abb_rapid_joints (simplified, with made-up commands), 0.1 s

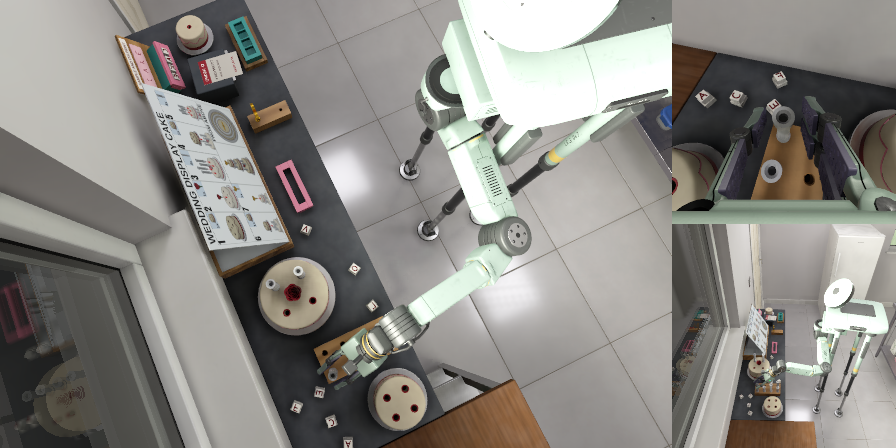R joints -105 77 71 92 109 62 -8, 648 561 113, 67 31 -68, 42 -91 0, 40. Torso joints 618. Base. Camera 610 451 1287, -5 -21 -98, -97 25 0
MoveAbsJ [-104.9,77.3,70.7,91.9,109.0,62.2,-8.1], v10, fine, tool0;
g_MoveTo 40.1;
Set_torso [618.1];
Set_base [0.0,0.0,0.0];

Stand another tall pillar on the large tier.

MoveAbsJ [-104.8,77.3,70.8,91.9,109.0,62.2,-8.1], v20, fine, tool0;
g_MoveTo 12.1;
Set_base [0.1,-0.1,0.0];
